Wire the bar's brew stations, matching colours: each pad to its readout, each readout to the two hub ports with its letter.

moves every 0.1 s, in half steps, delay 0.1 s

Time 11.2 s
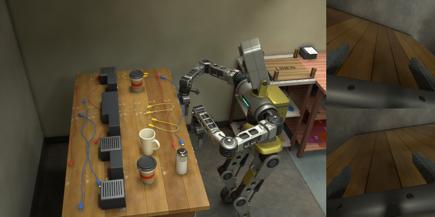C538 R532861709500600500524500403110e569815770 L548861635500600500525500403110e581813572

hold
R500494500 L500494500
R500480500e500482500 L500480500e500482500
R500466500e500464500 L500464500e500464500
R500460500e500458500 L500460500e500458500
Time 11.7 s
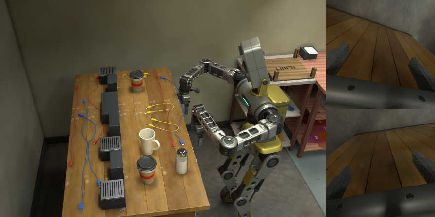C538 R532856709500600500524500403110e569811770 L548855635500600500525500403110e581809572

R500464500e500462500 L500464500e500462500
R500474500e500472500 L500476500e500472500
hold
hold
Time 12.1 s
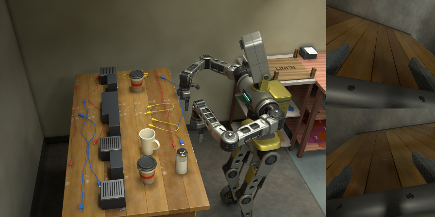C538 R532851709500600500524500403110e569805770 L548851635500600500525500403110e581803572

hold
hold
L502484504500502507489
L506466509500506514461
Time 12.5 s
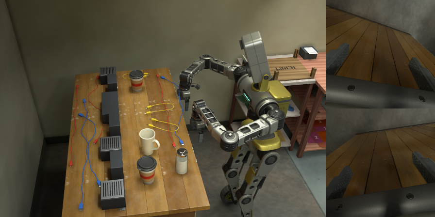C538 R532851709500600500524500403110e569805770 L548850636498600500524500403101e581802571

L507446519502512527500
L503432528504518538473
L490428538509524546500
L477430547514528549486
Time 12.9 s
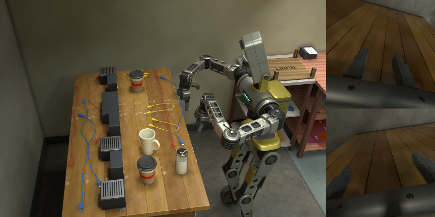C538 R532851709500600500524500403110e569805770 L548835643467594508506510401031e582796570

L468430553516534549500
L465430558516538549500
L464428563515540547500
L467426562512540548500e501488498
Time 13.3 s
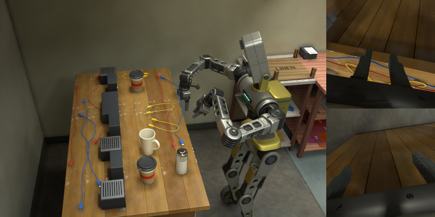C538 R532851709500600500524500403110e569805770 L540819656441575531472518406030e582794569

L472424563509542549500
L480424561507544548497
L487424561506544549500
L494424558504542550500
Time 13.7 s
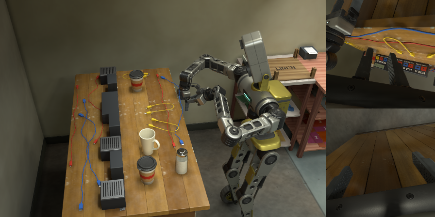C538 R532851709500600500524500403110e569805770 L536802670433548556439505421027e582792570

L501428553499542549500
L506430549498540548500
L510436544496538550500e502488497
L512440541493538552500
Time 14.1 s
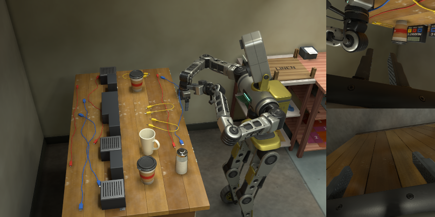C538 R532851709500600500524500403110e569805770 L538787680438525575421475443027e582791570

R500500500 L517444537490536553500
L522450533490534553500
L524458530489534555500
L526464526487532553500
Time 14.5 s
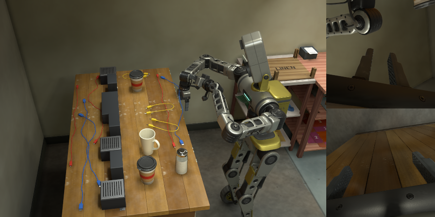C538 R532851709500600500524500403110e569805770 L542777687451511586425444465027e583785570

L526472522484530554500
L528478520482530555500
L527486517482530555500
L525494513482530555500
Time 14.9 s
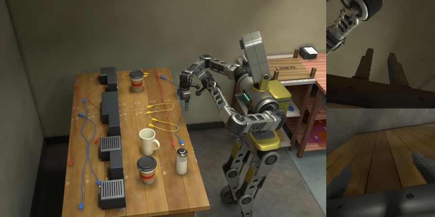C538 R532851709500600500524500403110e569805770 L548773691468506595450414489027e587770571

L522502510479528555500
L520508506477528554500
L517514504477526554500
L510520499475524553500
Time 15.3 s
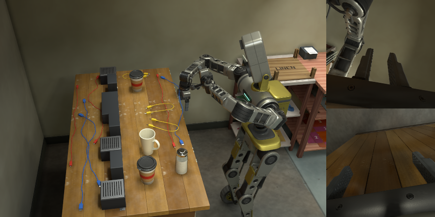C538 R532851709500600500524500403110e569805770 L552774693485513598490401511027e592756575

L504528493474524552500
L499534490474524552500
L493540486472522551500
L485542479469522552500
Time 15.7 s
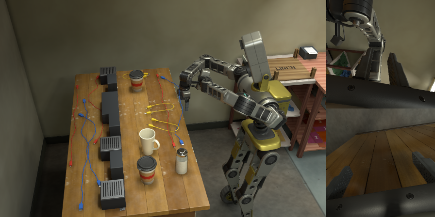C538 R532851709500600500524500403110e569805770 L552781691494529596533410529027e594751579

L478546474465522551500
L472550470463522550500
L464552463463520547500
L458552454461520546500
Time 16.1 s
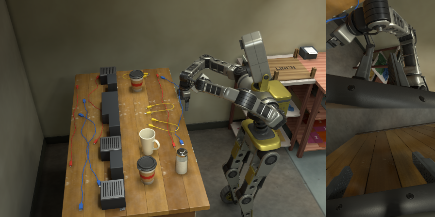C538 R532851709500600500524500403110e569805770 L546792684494552585568440541027e596747584

L452552445458520544500
L445550441456518543500
L441548436455516540500
L446542437457514534500e506484532
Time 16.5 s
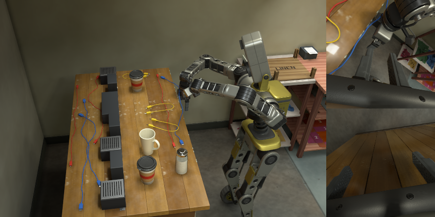C538 R532851709500600500524500403110e569805770 L532805669483576563589485543027e596744590

L459530450468508524500e506486528
L473518468479504515500
L486508484490502508500
hold
